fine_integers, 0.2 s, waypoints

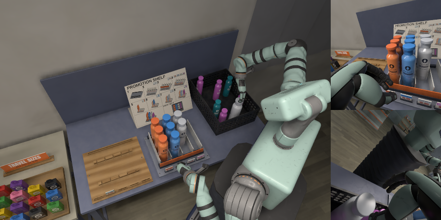R 278 -432 267, 0 0 -100, -59 81 0, 53, tips 13 6 104, 20 72 105, 6 72 105. L 290 105 226, 8 -57 -82, -99 -16 1, 13, tips 13 -27 104, 20 -52 106, 6 -52 105. Base. Camera 48 576 1348, 38 -49 -79, -80 -60 -1
27780,-43239,26731,-9784,29811,8,5350,1287,619,10435,2018,7225,10541,550,7233,10538,28968,10537,22571,20288,-17273,6377,1256,1268,-2695,10448,1993,-5201,10555,561,-5220,10508,0,0,0

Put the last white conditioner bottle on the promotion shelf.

27155,-44251,26583,-6747,30639,18,5372,1297,587,10435,2016,7229,10541,548,7235,10541,28974,10591,22577,20288,-17263,6384,1240,1276,-2681,10449,1993,-5207,10554,560,-5225,10506,-10,-3,-5
